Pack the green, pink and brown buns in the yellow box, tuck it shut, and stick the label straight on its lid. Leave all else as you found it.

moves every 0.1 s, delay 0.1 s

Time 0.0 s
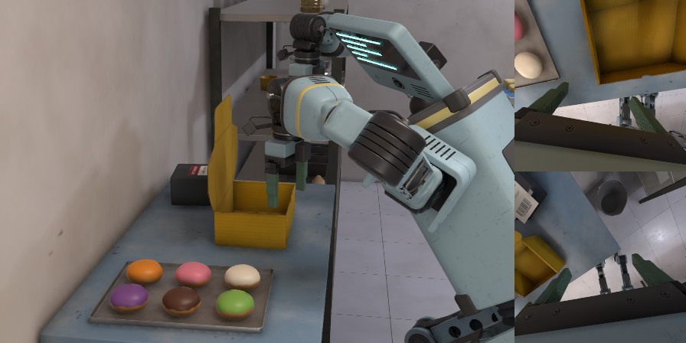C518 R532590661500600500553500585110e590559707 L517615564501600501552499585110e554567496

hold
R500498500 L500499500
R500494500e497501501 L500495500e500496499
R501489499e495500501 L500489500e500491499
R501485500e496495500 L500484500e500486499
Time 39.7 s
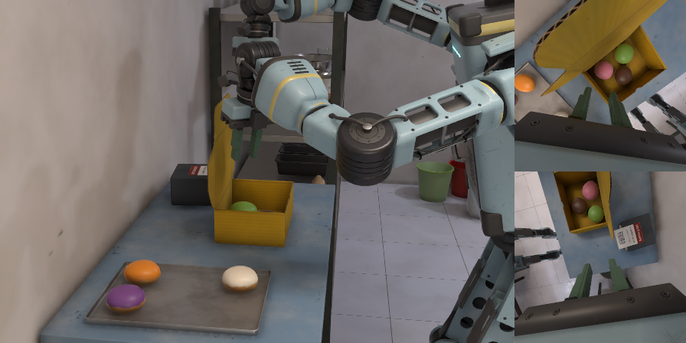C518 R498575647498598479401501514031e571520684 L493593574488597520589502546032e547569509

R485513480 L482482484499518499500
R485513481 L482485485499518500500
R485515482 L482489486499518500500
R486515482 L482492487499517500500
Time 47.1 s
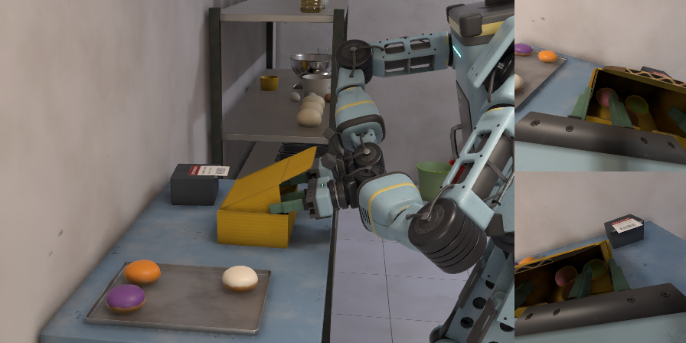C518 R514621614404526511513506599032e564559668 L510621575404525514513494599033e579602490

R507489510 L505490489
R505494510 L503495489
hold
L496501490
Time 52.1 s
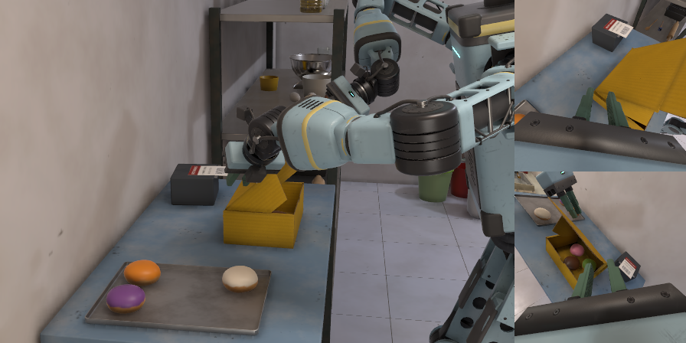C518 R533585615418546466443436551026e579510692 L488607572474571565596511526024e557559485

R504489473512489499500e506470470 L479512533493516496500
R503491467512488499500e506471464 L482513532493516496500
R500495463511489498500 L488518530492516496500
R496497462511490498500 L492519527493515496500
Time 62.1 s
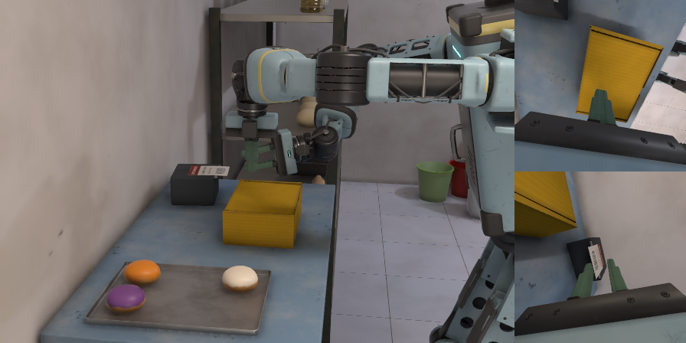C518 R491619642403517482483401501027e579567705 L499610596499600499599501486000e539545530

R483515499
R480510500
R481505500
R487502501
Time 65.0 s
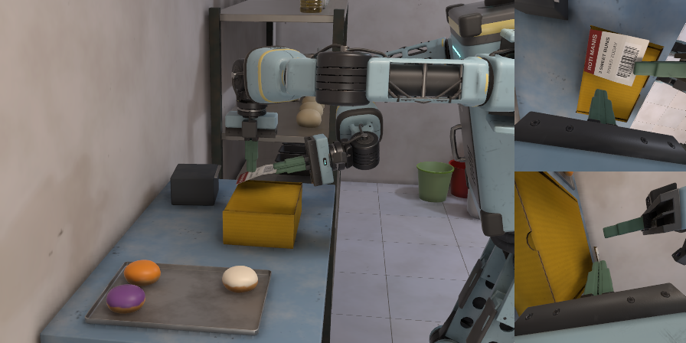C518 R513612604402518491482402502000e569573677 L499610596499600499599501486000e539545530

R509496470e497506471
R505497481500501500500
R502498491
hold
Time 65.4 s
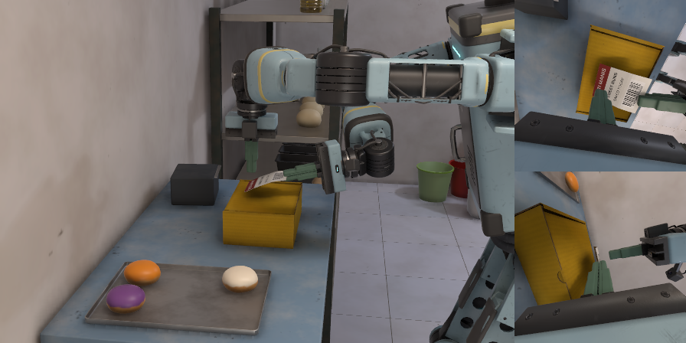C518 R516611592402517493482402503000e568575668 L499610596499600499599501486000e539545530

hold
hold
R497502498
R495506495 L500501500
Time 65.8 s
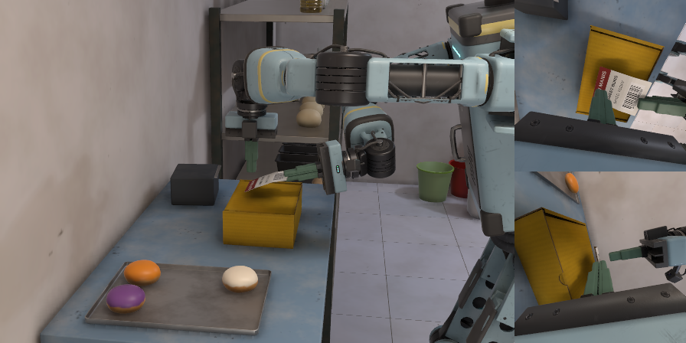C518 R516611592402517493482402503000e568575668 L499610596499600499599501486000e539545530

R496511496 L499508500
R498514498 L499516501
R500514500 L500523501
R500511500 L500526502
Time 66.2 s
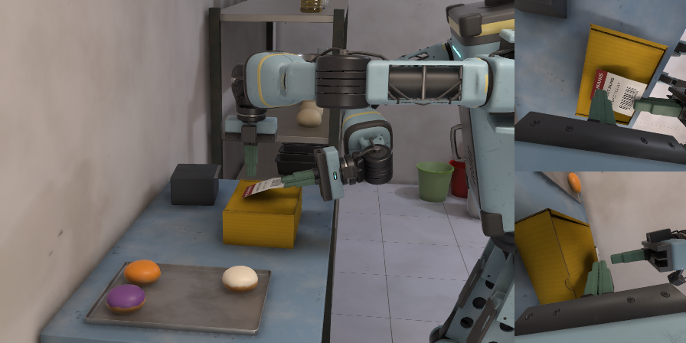C518 R515616590402517493482402503000e569579666 L499615597499600499599501486000e539548530

R500506500 L499525501
R500502500500501500500 L499519501
L500513500e500504502
R500500500500500500513 L500509500e500501502
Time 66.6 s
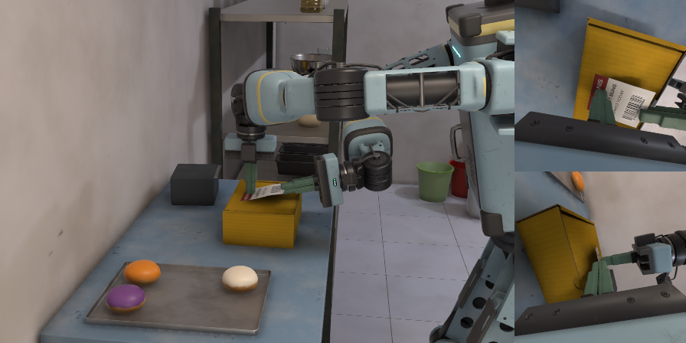C518 R515618591402517494483402503000e569580665 L499624597500600500599500486000e539553532

L500507499
hold
hold
hold
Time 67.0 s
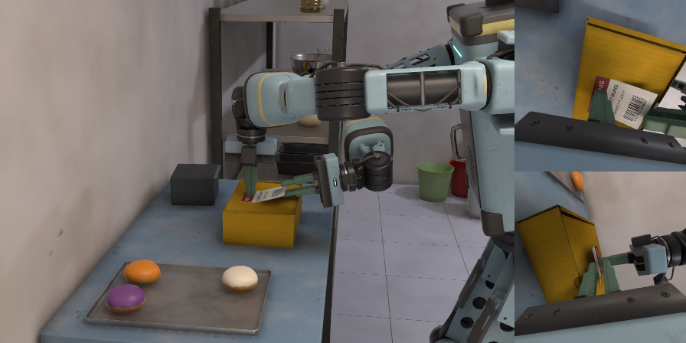C518 R515618591402517493483402503013e569580665 L499624597499600500599501486000e539552532

hold
hold
hold
hold
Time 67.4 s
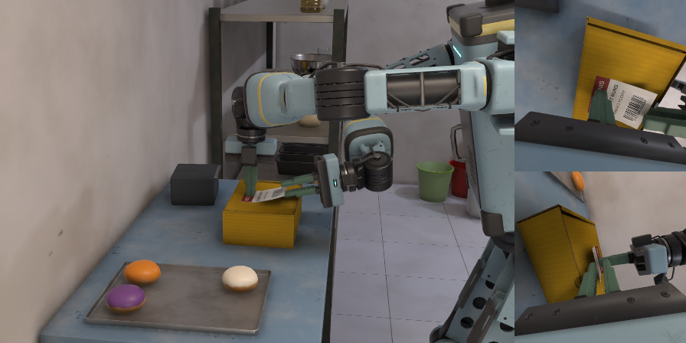C518 R515618591402517493483402503013e569580665 L499624597499600500599501486000e539552532

R498499500
hold
hold
hold
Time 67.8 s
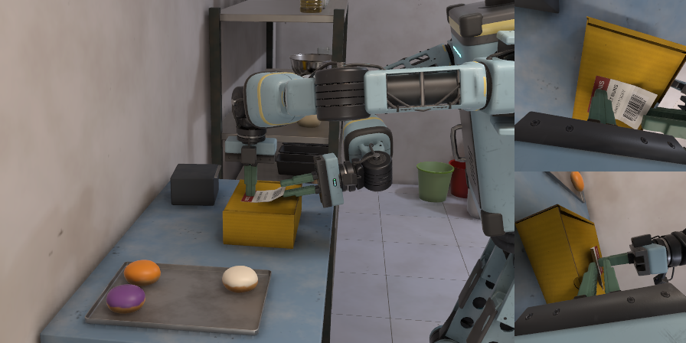C518 R515618591402517493483402503013e569580665 L499624597499600500599501486000e539552532

R504498500 L500501499
R510496499e499497499 L502496499
R517495498e499498498 L508493498
R521494496e500500497 L515493498
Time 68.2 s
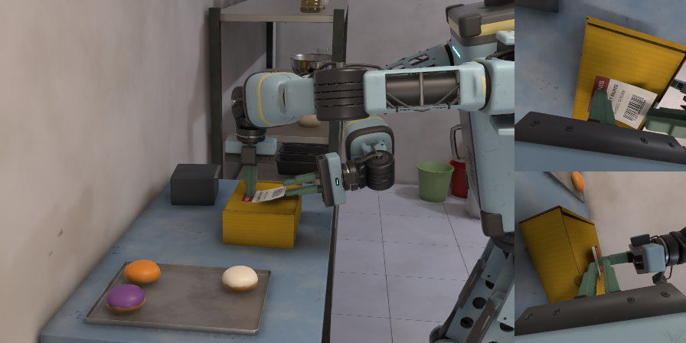C518 R517617590402517493483402503013e569579665 L499624597499600499599501485000e539551531

R521489496 L519500497
R517480497 L518504498
R513474498 L511509499
R511473499500500500540 L503510499
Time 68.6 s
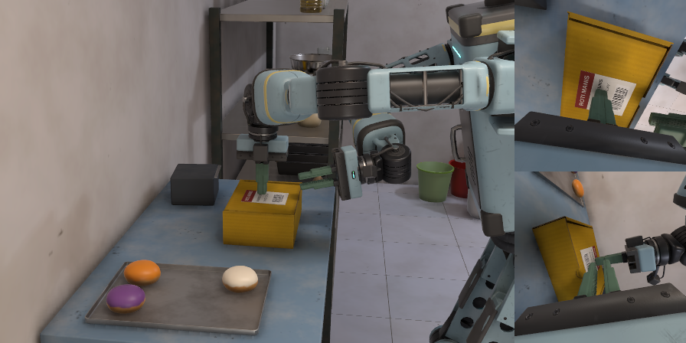C518 R526610589402517493483402503013e568577665 L507624596499600500599501485000e540552527

R508479499500500500540e496489500 L500507499
R505486499500500500539
R502493499
L500504499
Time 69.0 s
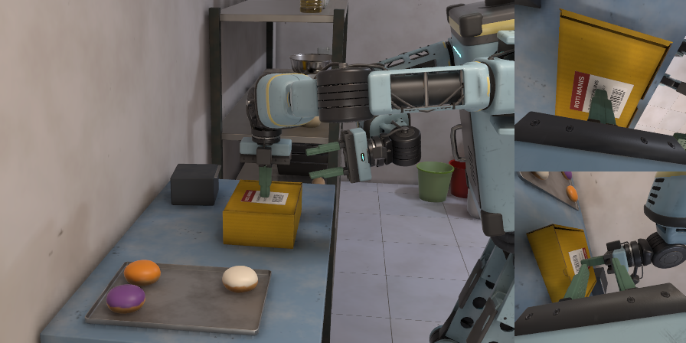C518 R530602589402517493482402503057e567574665 L507625596499600500599501486000e540552527

L500501499
L501496499
L508494498
L515493498
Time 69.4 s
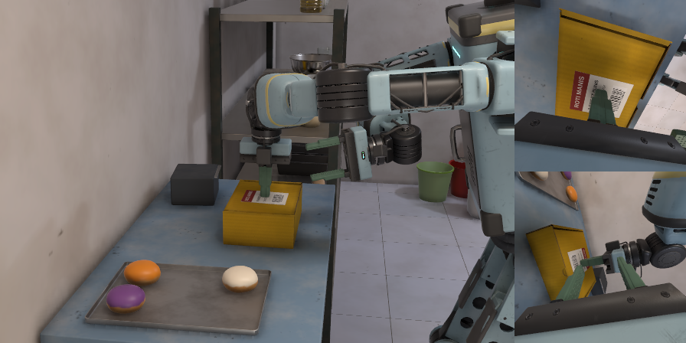C518 R529602589402517493482402503060e567574665 L508624596499600500599501486000e540551525

L519499498
L517505498e501498494
L510510498
L503509499
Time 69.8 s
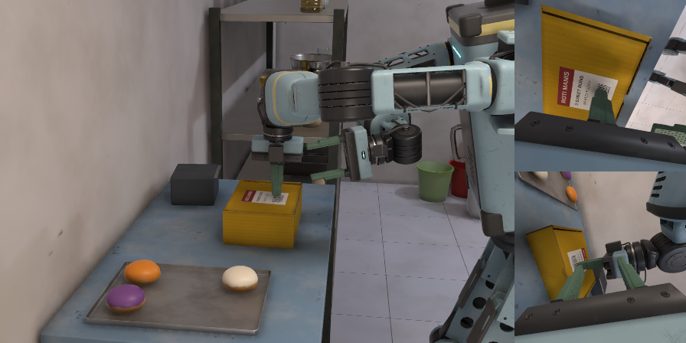C518 R529602588402517493483402503060e567574665 L515624595499600500599501485000e540550522

L501507500
hold
hold
hold
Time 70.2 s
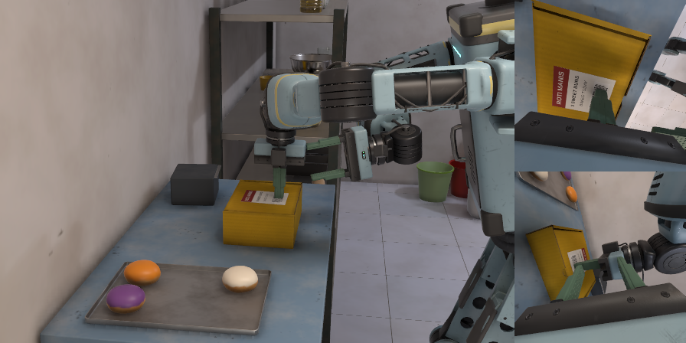C518 R530602588402517493483402503060e567574665 L515625595499600500599501486000e540551522

hold
hold
R499501500
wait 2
L501500500
L501493500500500499540
L499481498500500500540
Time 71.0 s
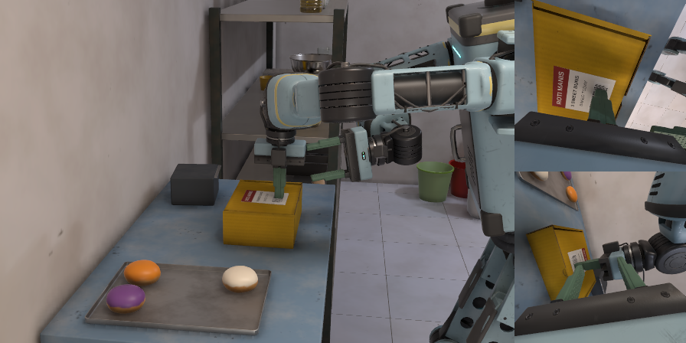C518 R529602588402517493483402503060e567574665 L515624595500600500599500486000e540551522

L498471495500501500540
L496467489500501500540
L493467484500500500532
L492467482e504481485
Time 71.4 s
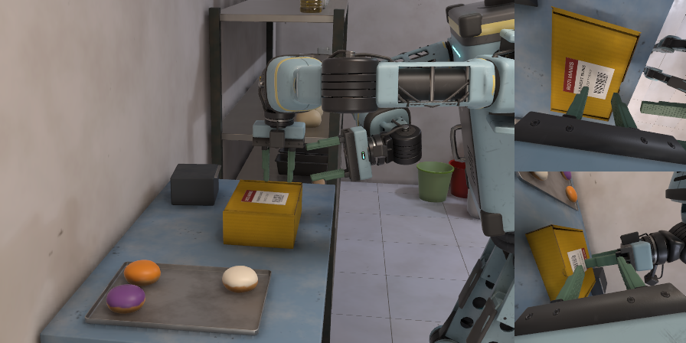C518 R529602589402517493483402503060e567574665 L513610590499600500599501485056e541544517

L493470483e504482487
L495477488
L497485493
L498494496
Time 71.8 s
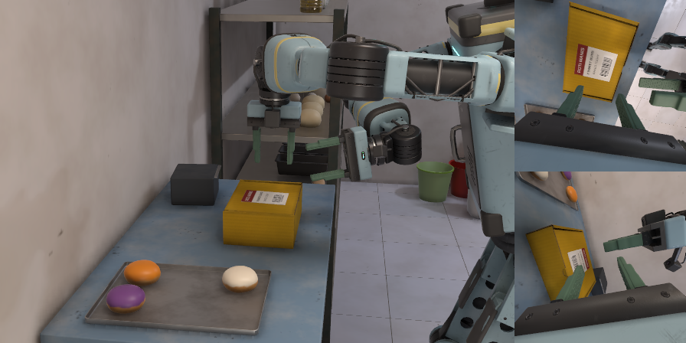C518 R529602588402517493483402503060e567574665 L511600584499600500599501485060e543538513

hold
hold
L500500500
hold
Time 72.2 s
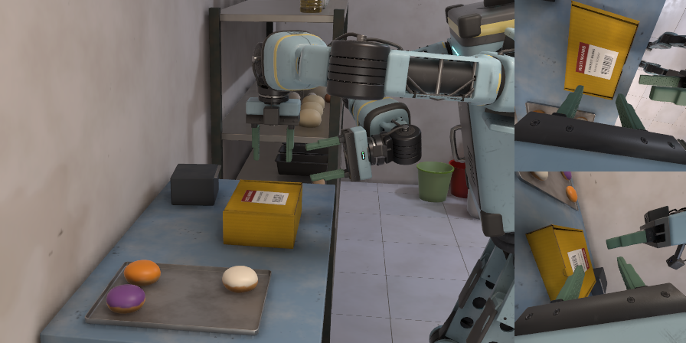C518 R529602588402517493483402503060e567574665 L511599584499600499599501485060e543538513

hold
hold
hold
hold
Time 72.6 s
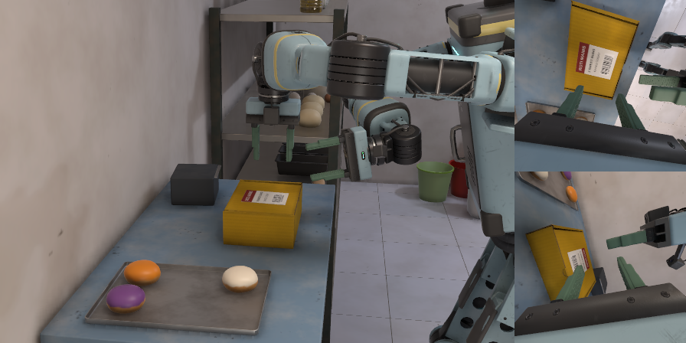C518 R529602588402517493483402503060e567574665 L510599584499600499599501485060e543538513

done
